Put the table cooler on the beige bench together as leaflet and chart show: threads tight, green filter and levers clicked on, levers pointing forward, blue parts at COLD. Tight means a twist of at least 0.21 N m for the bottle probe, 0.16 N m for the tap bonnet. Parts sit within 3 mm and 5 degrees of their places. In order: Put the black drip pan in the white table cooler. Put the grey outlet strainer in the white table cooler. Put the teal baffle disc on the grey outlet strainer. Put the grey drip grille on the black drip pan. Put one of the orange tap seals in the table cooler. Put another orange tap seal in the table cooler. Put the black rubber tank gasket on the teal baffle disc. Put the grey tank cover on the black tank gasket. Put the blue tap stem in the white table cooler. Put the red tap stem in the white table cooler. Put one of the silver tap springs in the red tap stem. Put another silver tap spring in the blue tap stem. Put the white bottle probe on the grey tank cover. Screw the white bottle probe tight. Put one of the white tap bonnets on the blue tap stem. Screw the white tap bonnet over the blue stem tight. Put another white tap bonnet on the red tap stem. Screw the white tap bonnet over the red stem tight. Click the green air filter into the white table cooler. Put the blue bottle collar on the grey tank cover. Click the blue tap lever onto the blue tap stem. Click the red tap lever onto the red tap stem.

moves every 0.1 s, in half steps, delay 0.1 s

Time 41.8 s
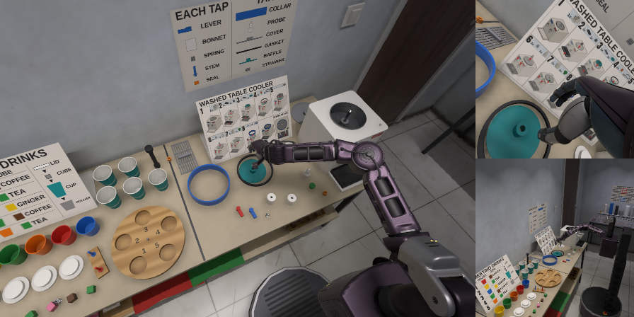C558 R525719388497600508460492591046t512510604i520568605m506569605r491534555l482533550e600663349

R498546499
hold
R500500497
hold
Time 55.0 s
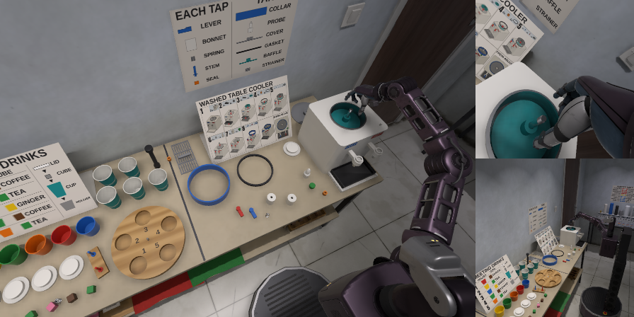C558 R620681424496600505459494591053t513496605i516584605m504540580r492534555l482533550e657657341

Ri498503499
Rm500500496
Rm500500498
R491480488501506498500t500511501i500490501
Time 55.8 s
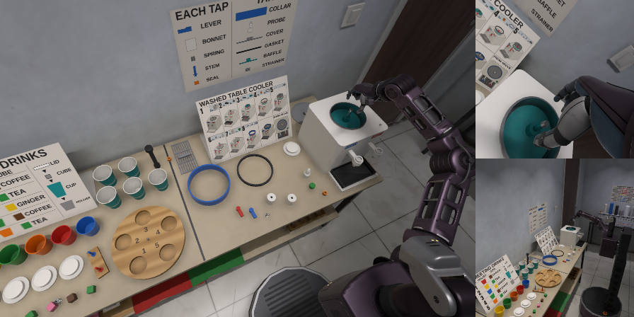C558 R614674417501600507470493595039t513504604i513573606m505537562r492534555l482533550e657652339

R420554404502524494500t500513500i500489500e506482489
R437544424501518496500t500508500e493472492
R466524459501510498500i500495499m500500499
Ri500496500m500499500
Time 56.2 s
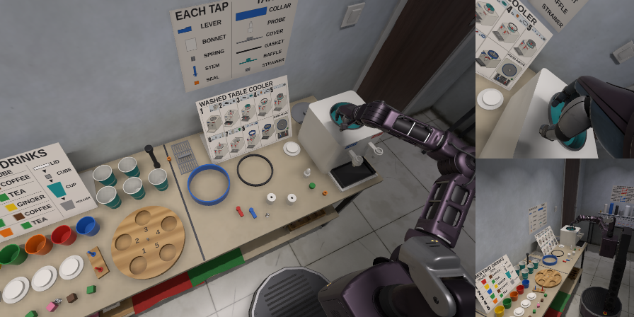C558 R600683400506599509484492598020t513517605i513562606m505537562r492534555l482533550e659648337

Rt500503500m500500501
Rt500505499i500495499m501500500
R498498499498500499500t500501500i500499500m500501500 B500501501
Rt500501500 B503506508
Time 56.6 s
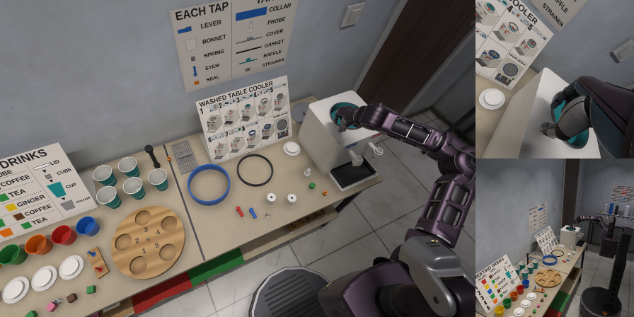C558 R600683400505599509485492598014t513520604i513557605m506537562r492534555l482533550e659648336

B509515520
B516526535
B521536548
B524545558
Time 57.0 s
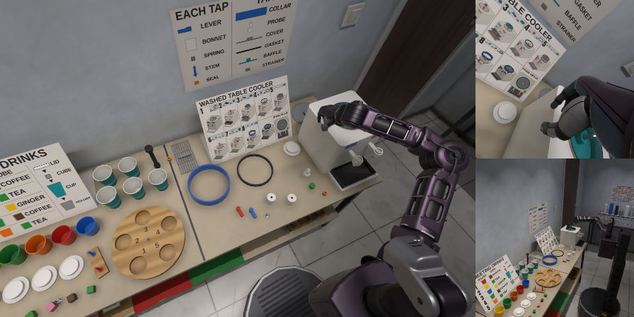C558 R578683401505600509477492597015t513520604i513558606m505537562r492534555l482533550e645647341

B526551565
B528555571
B529555573
B528553569
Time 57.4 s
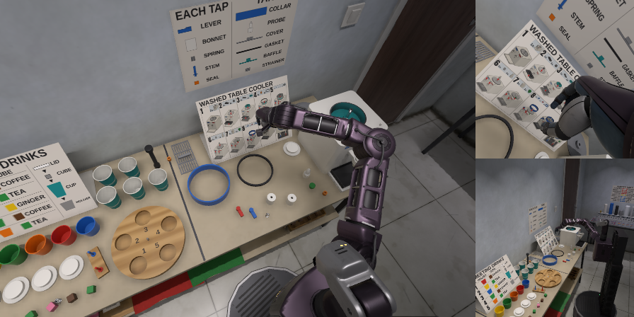C558 R520683396503599510458493590015t513520604i513558606m505537562r492534555l482533550e600647351

B527549564
R504498495 B523543556
B519535546
B514524532
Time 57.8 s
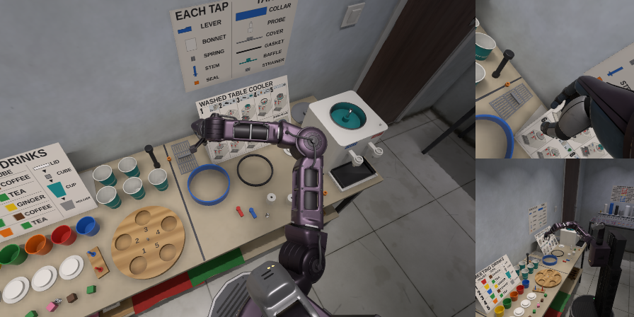C558 R469684380502599510441493581015t513520604i513558606m505537562r492534555l482533550e554647351

B508513518
hold
hold
hold
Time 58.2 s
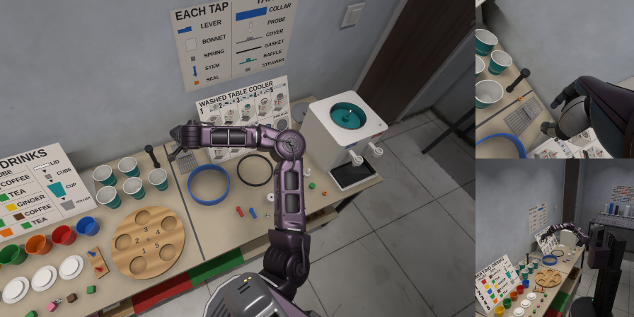C558 R457683375501599510438493578015t513520604i513558606m505537562r492534555l482533550e540647350

hold
hold
hold
hold
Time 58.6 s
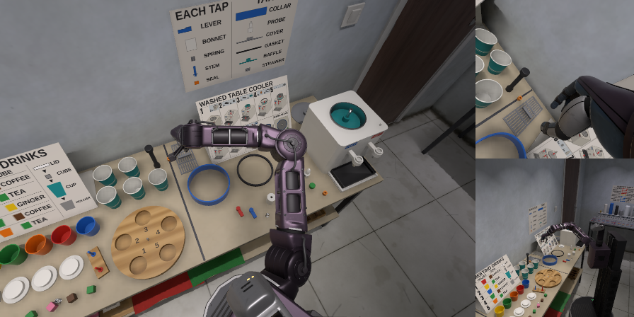C558 R457683375501599510438493578015t513520604i513558606m505537562r492534555l482533550e540647350

R489540527501506498500
R478582556504514498500
R471606571505518496500
R471604571505518496500m500499500e446538509
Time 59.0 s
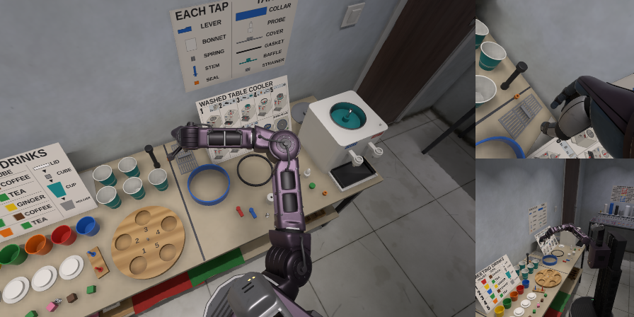C558 R455694383503599511443493582015t513520604i513558606m505537562r492534555l482533550e536650351

R472604569504518498500e438540505
R472602569506516499500e435548503
R472604569507516498500e426556499
R473602568507516498500
